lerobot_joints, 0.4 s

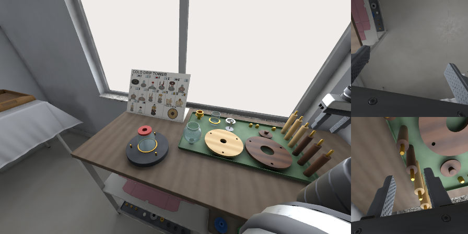R joints 92 123 -79 87 85 -95 18, 131 -690 185, 8 -12 -99, 82 57 0, 42. L joints 170 46 -128 91 -39 115 -121, 307 275 471, 0 -1 -100, -34 94 -1, 110. Torso joints 356. Base. Head -31 35. Camera 116 -45 467, 71 -42 -57, -51 -86 0
{"right_j1.pos": 92.4, "right_j2.pos": 123.4, "right_j3.pos": -78.9, "right_j4.pos": 87.0, "right_j5.pos": 85.2, "right_j6.pos": -95.4, "right_j7.pos": 17.9, "right_grip.pos": 39, "left_j1.pos": 169.9, "left_j2.pos": 45.7, "left_j3.pos": -128.3, "left_j4.pos": 91.4, "left_j5.pos": -39.2, "left_j6.pos": 114.9, "left_j7.pos": -121.4, "left_grip.pos": 100, "t1.pos": 355.5, "forward.pos": 0.0, "left.pos": 0.0, "turn_left.pos": 0.0, "pan.pos": -30.7, "tilt.pos": 34.5}

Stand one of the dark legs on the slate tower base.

{"right_j1.pos": 93.9, "right_j2.pos": 121.1, "right_j3.pos": -90.7, "right_j4.pos": 82.9, "right_j5.pos": 85.1, "right_j6.pos": -84.6, "right_j7.pos": 17.1, "right_grip.pos": 39, "left_j1.pos": 169.9, "left_j2.pos": 45.7, "left_j3.pos": -128.3, "left_j4.pos": 91.4, "left_j5.pos": -39.2, "left_j6.pos": 114.9, "left_j7.pos": -121.4, "left_grip.pos": 100, "t1.pos": 355.6, "forward.pos": 0.0, "left.pos": 0.0, "turn_left.pos": 0.0, "pan.pos": -30.7, "tilt.pos": 34.5}
